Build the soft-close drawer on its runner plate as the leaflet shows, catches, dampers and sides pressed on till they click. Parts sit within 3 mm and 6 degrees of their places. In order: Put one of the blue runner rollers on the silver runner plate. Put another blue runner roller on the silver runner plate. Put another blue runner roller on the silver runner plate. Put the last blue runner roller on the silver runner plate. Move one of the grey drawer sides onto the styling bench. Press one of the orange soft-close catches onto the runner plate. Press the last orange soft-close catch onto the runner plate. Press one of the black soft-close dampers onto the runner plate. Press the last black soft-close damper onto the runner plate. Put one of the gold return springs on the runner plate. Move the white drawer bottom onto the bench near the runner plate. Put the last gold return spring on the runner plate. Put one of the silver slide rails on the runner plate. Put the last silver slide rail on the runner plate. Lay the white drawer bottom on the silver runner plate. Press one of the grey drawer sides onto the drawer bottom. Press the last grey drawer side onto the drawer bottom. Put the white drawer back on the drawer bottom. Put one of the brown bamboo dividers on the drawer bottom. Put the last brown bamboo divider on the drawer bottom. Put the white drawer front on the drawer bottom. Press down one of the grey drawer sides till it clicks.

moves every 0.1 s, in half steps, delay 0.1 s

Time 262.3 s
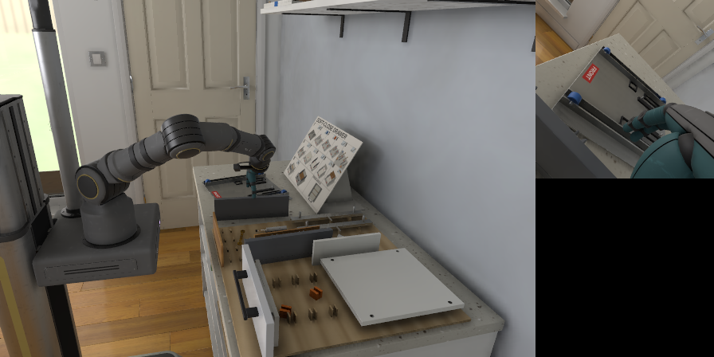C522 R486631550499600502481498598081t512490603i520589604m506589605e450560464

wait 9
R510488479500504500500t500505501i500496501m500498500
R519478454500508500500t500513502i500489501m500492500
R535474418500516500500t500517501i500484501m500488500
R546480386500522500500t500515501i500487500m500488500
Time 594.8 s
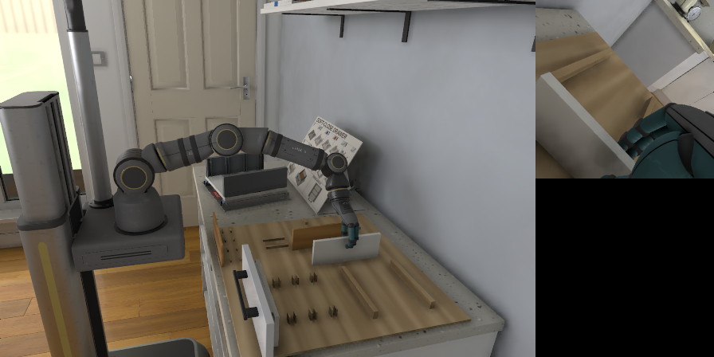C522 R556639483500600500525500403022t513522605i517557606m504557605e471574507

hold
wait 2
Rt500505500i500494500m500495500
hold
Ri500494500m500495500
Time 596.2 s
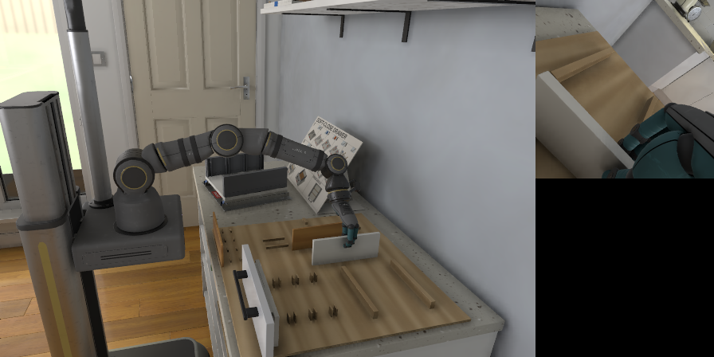C522 R556640483500600500525500403007t513528605i518547606m503548605e471575507

R500476498m501495498
R500456498t502517494
R500440498
R500440500
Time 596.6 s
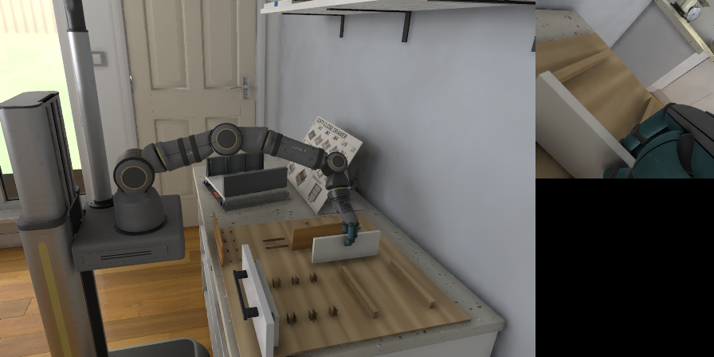C522 R557637483500600500525500403005t513530604i517547606m504548605e470574506

R500458500
hold
hold
R500496498
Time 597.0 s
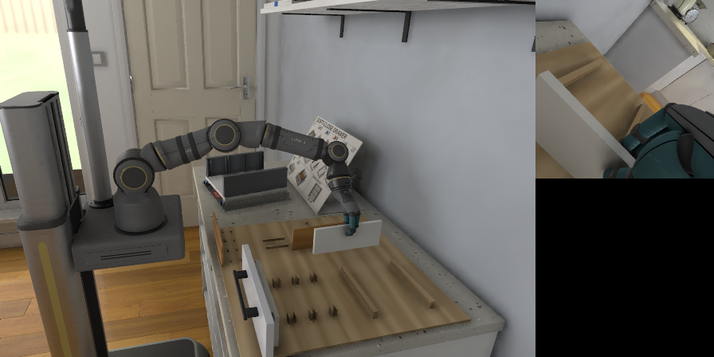C522 R557630483500600500525500403005t513530604i517547606m504548605e470571506

hold
hold
hold
R500470500
R498438502
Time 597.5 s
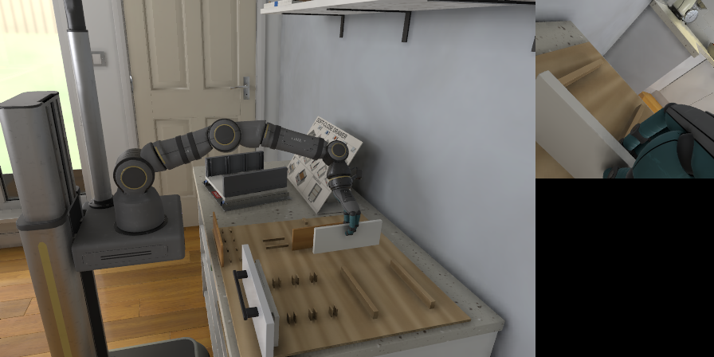C522 R557630483500600500525500403005t513530604i517547606m504548605e470571506

R494402515500496500500
R487382530500490500500
R476382559500480500500
R465396586500472500500e447418526
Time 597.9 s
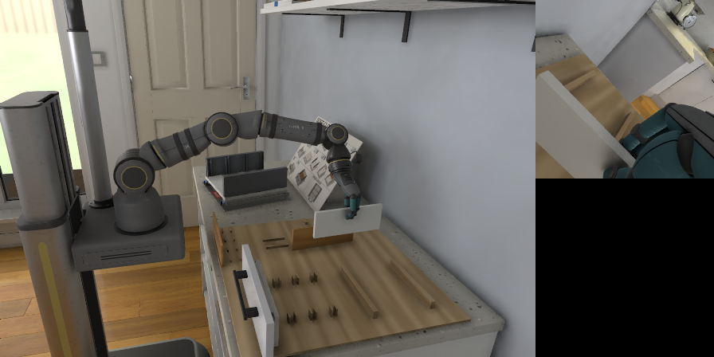C522 R556616486500600500528500404005t513530604i517547606m504548605e468567506

R454426612500464500500
R448454631500458500500
R445476639500452502500
R444488643500448502500
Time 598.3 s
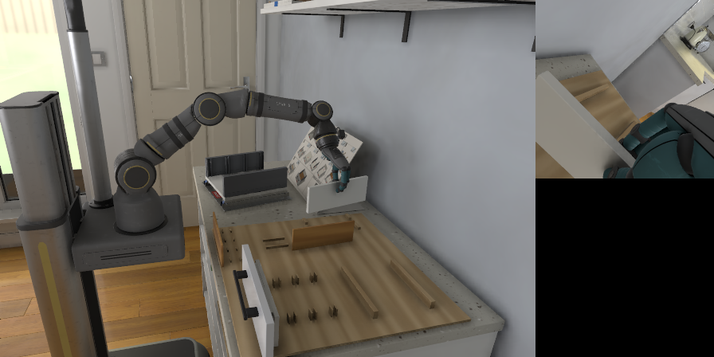C522 R549605503500600500545500411005t513530604i517547606m504548605e459554511

R442496643500446502500
R442498643500444500500
R442498643500440500500
R444498645500438500500
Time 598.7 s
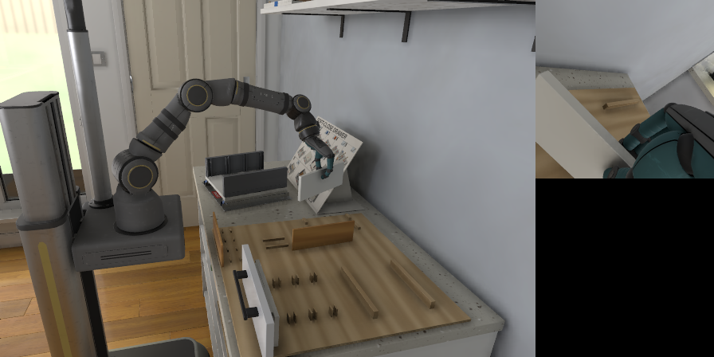C522 R541604525500600500569500428005t513530604i517547606m504548605e448545516

R444498643500438502500
R444500645500436502500
R444498643502436502500t503517493
R444498643502436500500
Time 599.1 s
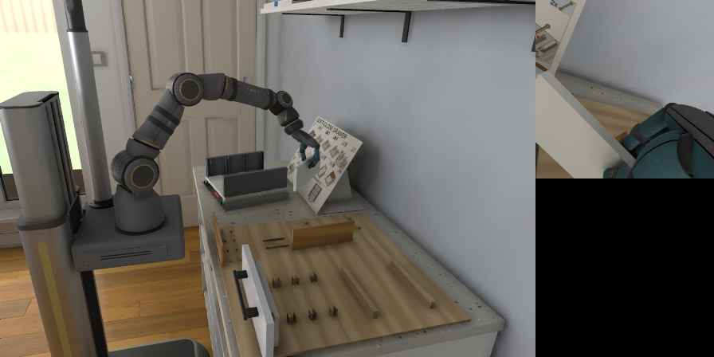C522 R532604547500600499589500454005t513530604i517547606m504548605e441542518

R444498643502438500500
R444498643500438500500
R444498643500440500500
R444500643500440500500
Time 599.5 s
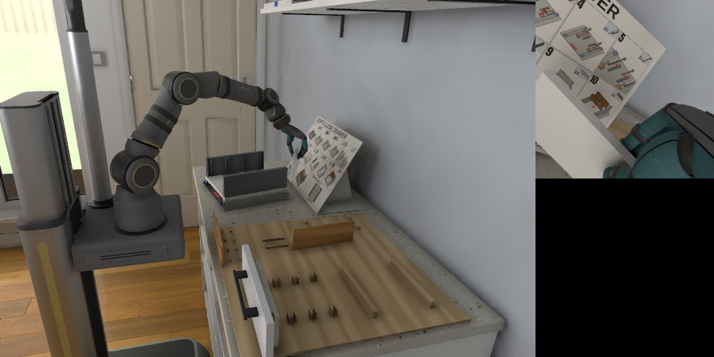C522 R523604570500600499599500486005t514530604i517547606m504548605e438541521

R444498643502444500500
R444500643502446502500
R444498643502450502500
R444500643502454500500
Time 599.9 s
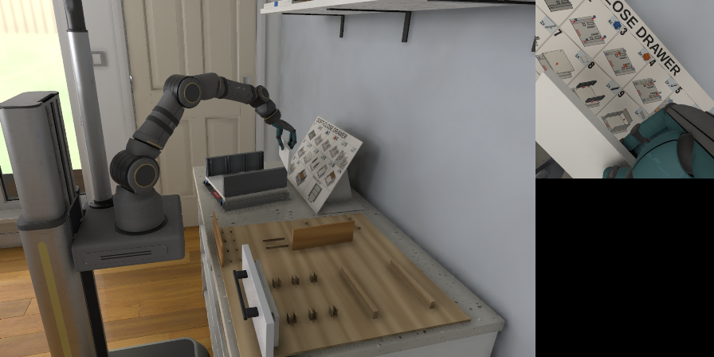C522 R515604592500600499599501516005t514530604i517547606m504548605e438544526

R448504633502460500500
R453508620502468500500
R463516597502476500500
R470522572500484500500
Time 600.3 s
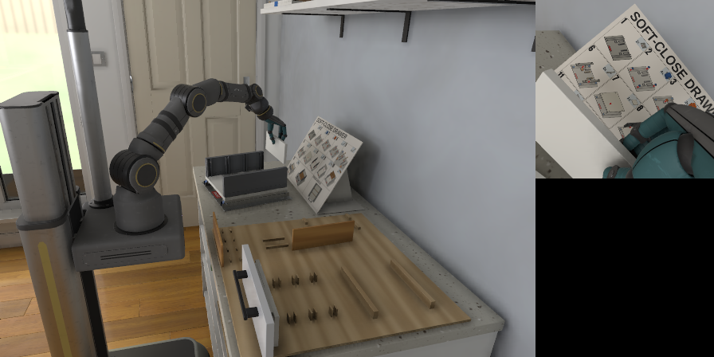C522 R507605613500600499593501537005t514530604i517547606m504548605e440552534

R483518544
hold
R499504506502498500500
R500500500
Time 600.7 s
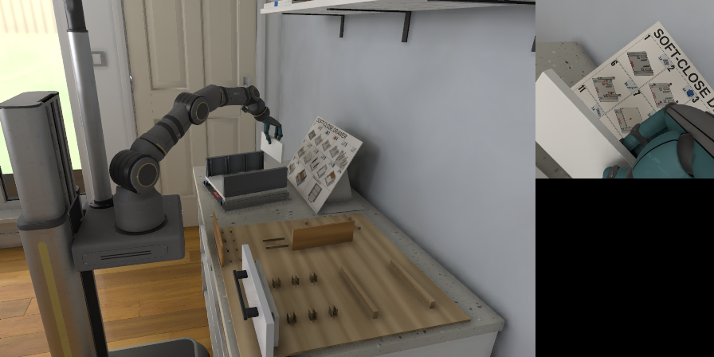C522 R504607620500600499591501541005t514530604i517547606m504548605e441559540

hold
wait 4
R502498496
hold
hold
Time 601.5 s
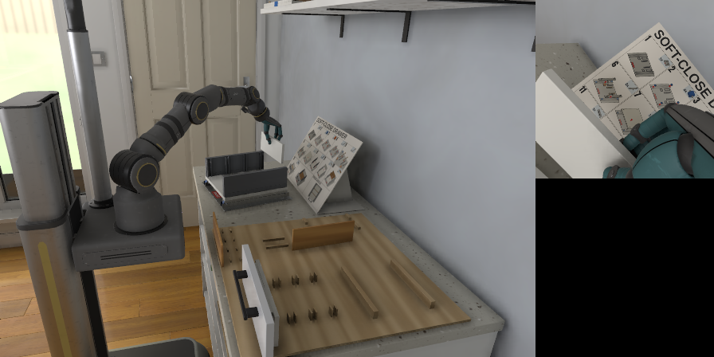C522 R504608620500600500591500542005t514530604i517547606m504548605e441559540

Rt502516494m500494497
hold
hold
R500498498498500498500
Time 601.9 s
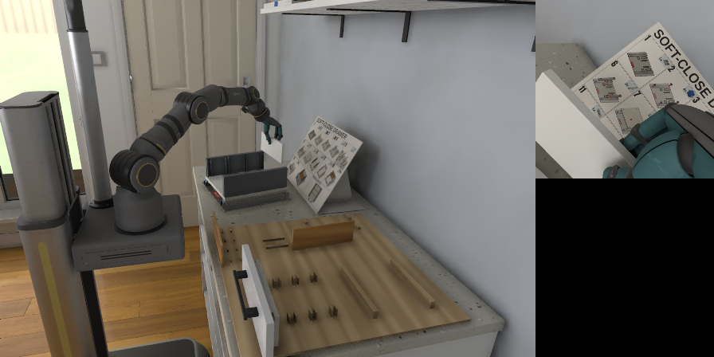C522 R504608620500600500591500542005t514530604i517547606m504548605e441559539

R498498500495498494500
R496500500493496491500
R496500502493496489500
R496500502493496489500
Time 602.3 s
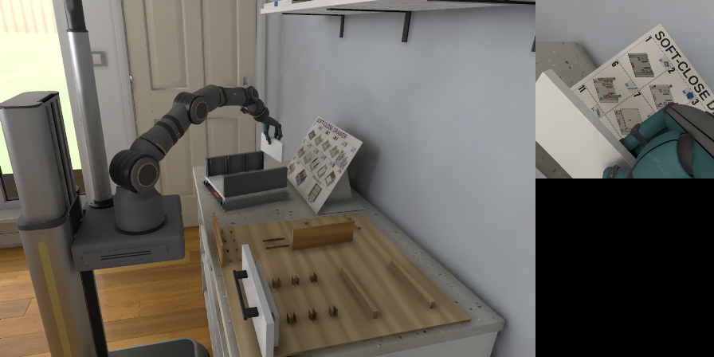C522 R504608620503600497590499543005t514530604i517547606m504548605e440559540

R498500500
R500504498
R500508498
R500510498
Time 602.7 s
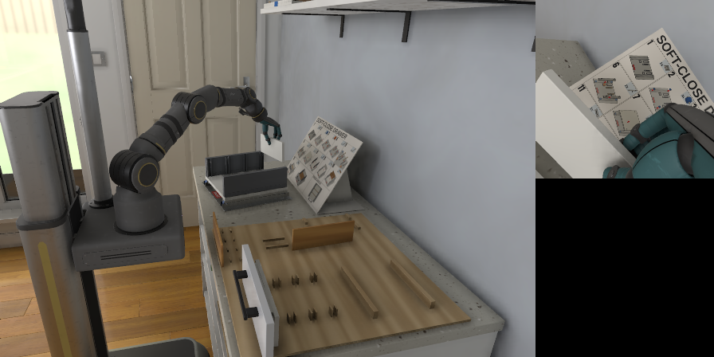C522 R503608621507600495590496544005t514530604i517547606m504548605e439559541

R500512500
R500510498
R500508498
R500506498
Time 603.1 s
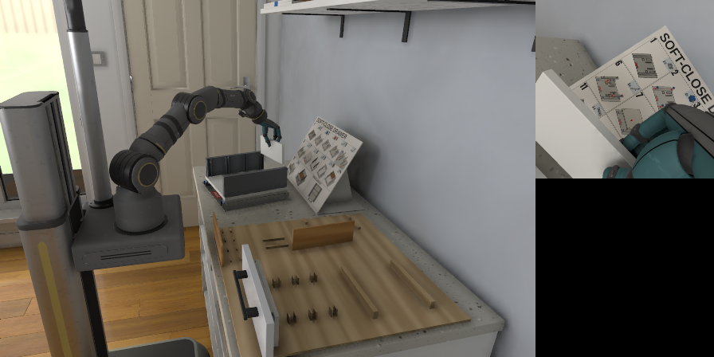C522 R503610621507600495590496544005t514530604i517547606m504548605e439559541

R498506502
R498506504502500502500
R500506502504498502500
R502506500506498503500
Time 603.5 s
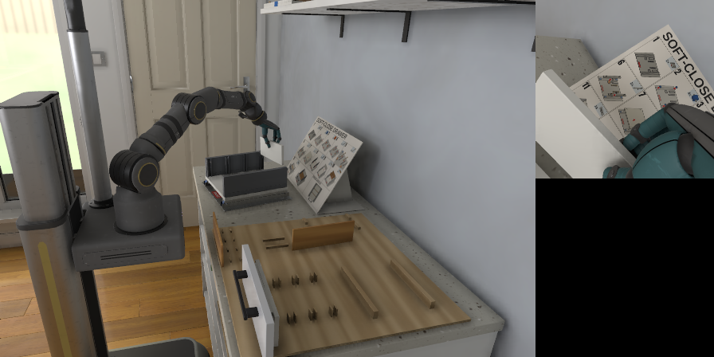C522 R503612621506600495590496544005t514530604i517547606m504548605e439560541

R502504496506500503500
R499504494504504504500
R501502494504502502500
R504502496504500502500
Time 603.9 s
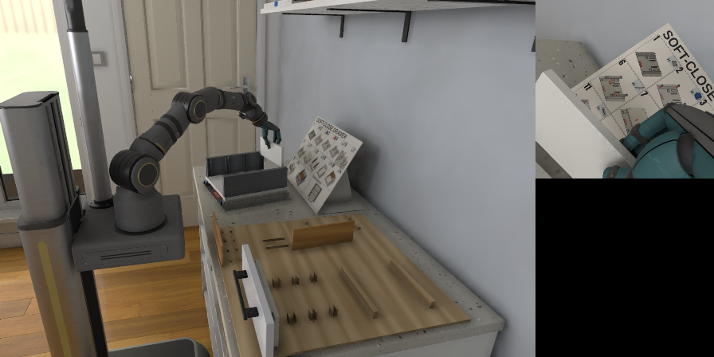C522 R503613621505600498590496544005t514530604i517547606m504548605e439559540

R504502496
R502502496504500502500
R501504494
R502504496504500502500
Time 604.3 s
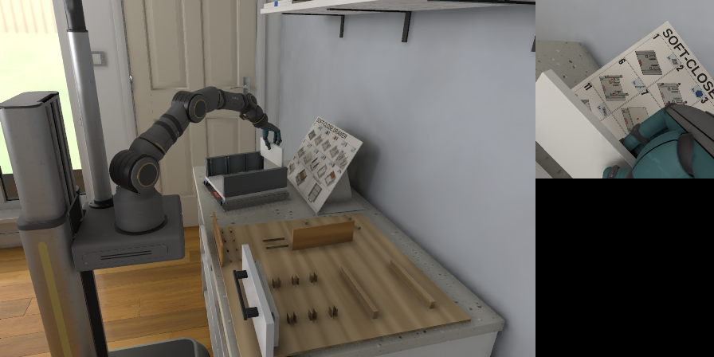C522 R503613621504600500590496544005t514530604i517547606m504548605e439558540

R502502496
hold
hold
hold
R502510498500500502500
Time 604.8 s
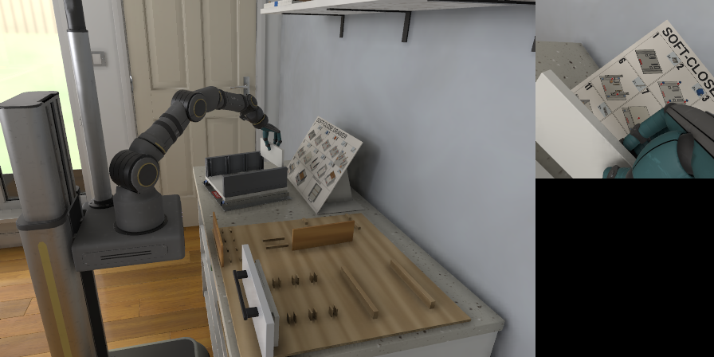C522 R503614621504600501590496544005t514530604i517547606m504548605e439557539

R502524498502498502500
R502538496
R502544496
R500546498
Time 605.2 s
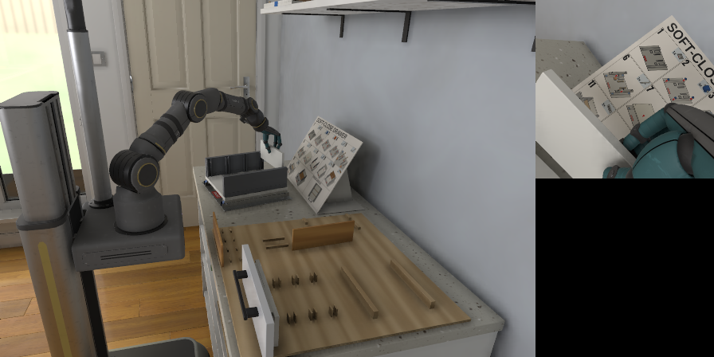C522 R504618620503600502589496545005t514530604i517547606m504548605e440557539

R500548498
R500548498
R500548498
R500542498
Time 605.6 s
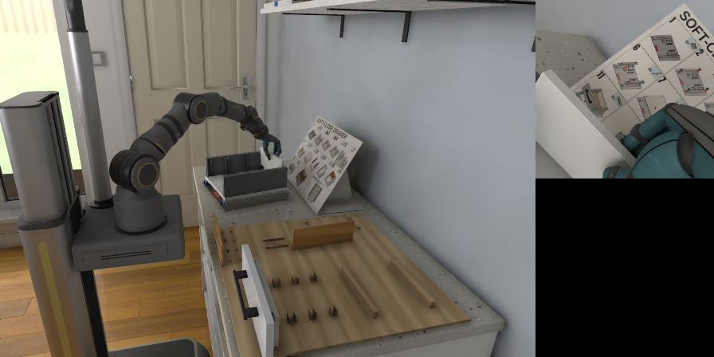C522 R504625620503600502589496545005t514530604i517547606m504548605e440559540

R500534498
R500522498
hold
hold
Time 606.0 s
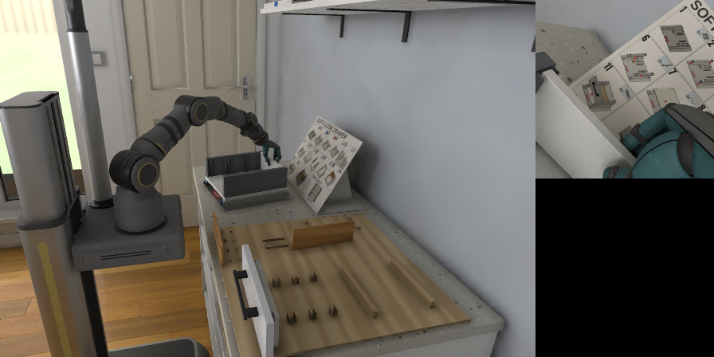C522 R504631620503600502589496545005t514530604i517547606m504548605e440561541

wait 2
Rt502512496i500491497m500496498
Rt501504499i500497499m500499499
Rt500499500i500501500m500501500
Rt500499500i499501500m500501500
Rt500498500i499502500m500502500
Rt500498500i500502500m500502500
Rt500495500i500506499m500505500
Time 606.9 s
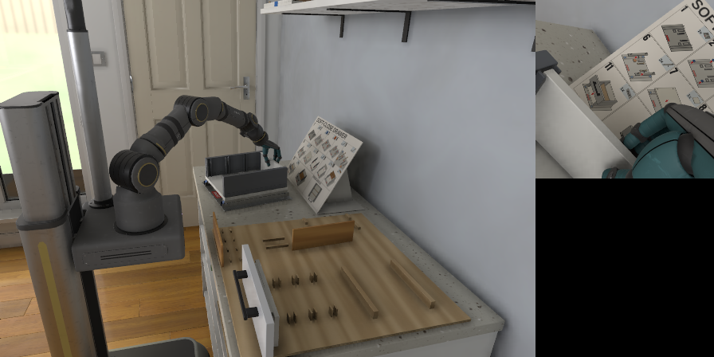C522 R503631620503600502589496545009t514528604i517549606m504549605e440561542

hold
Rt499498500
hold
R502496498
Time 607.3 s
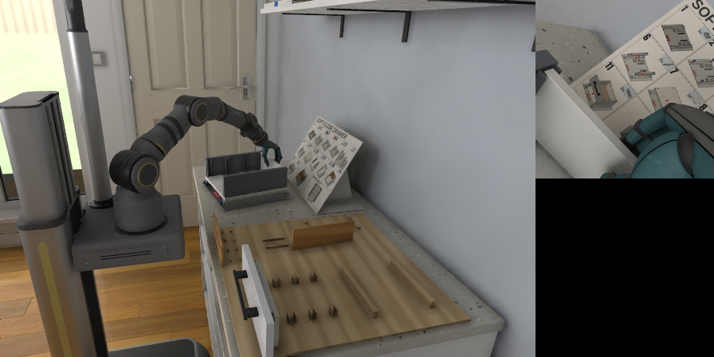C522 R503631620503600502589496545018t513524604i517555605m504554605e440561542

R502482498
R502464498i500499500
R500442498
R500428498
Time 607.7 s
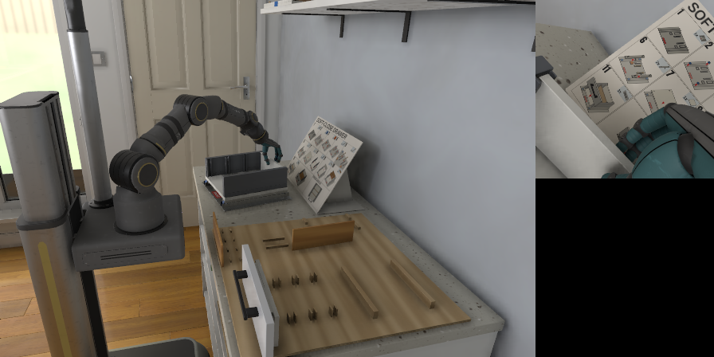C522 R504628620503600502589496545018t513524604i517555605m504554605e440561541

R500428498
R502438498
R502458500
hold
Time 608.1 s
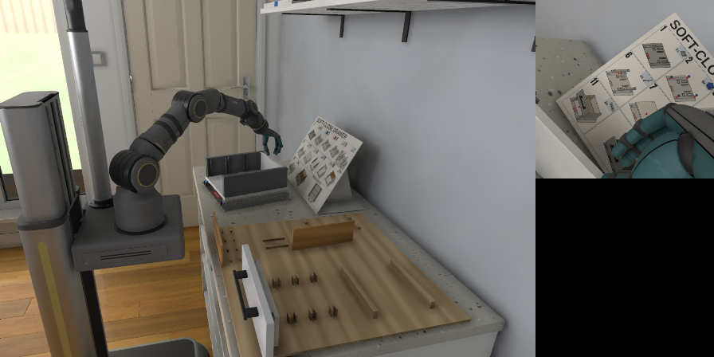C522 R504618620503600502589496545017t513524604i517554605m504554605e439557539

hold
R500496498
hold
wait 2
B496505500
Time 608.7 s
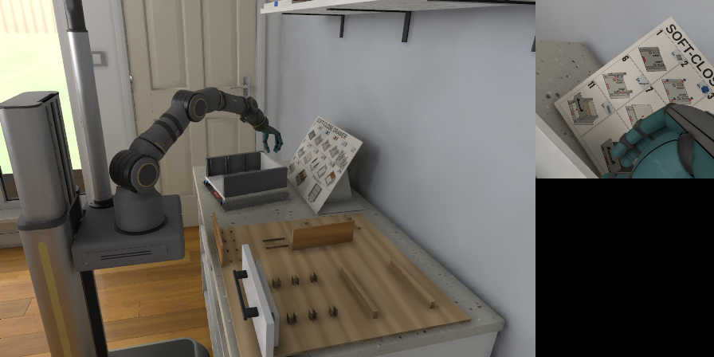C522 R503616620503600502589496545017t513524604i517554605m504554605e439557539

B488513500
B478523500
B470531500
B463538499
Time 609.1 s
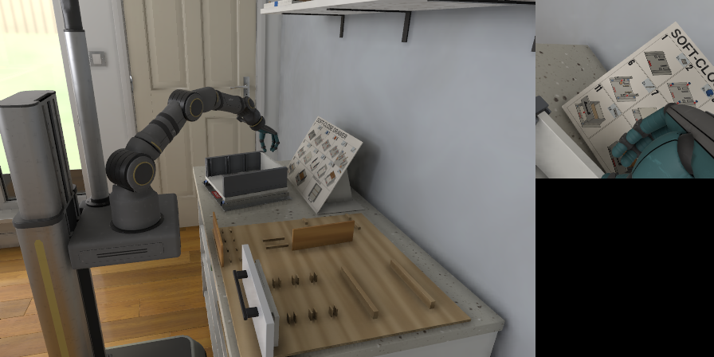C522 R498616624503600502589496545017t513524604i517554605m504554605e434557543

B458543499
B455547499
B455548500
B456547500
